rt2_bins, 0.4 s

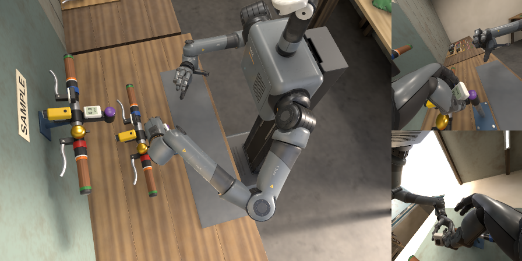R 383 -86 1163, 48 87 -15, 8 13 99, 70, tips 17 3 124, 28 90 125, 6 90 125, -13 40 66. L 495 51 1142, -18 -24 -95, -28 94 -19, 34, tips 16 -19 123, 26 -70 125, 6 -70 125, -14 -43 56. Base. Camera 521 539 2210, -13 -39 -91, -97 25 3

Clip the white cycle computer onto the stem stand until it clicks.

0 128 128 128 128 128 128 68 128 128 128 128 128 128 128 128 128 128 128 128 150 105 94 171 65 89 202 128 128 128 128 128 128 128 128 128 128 128 128 128 128 128
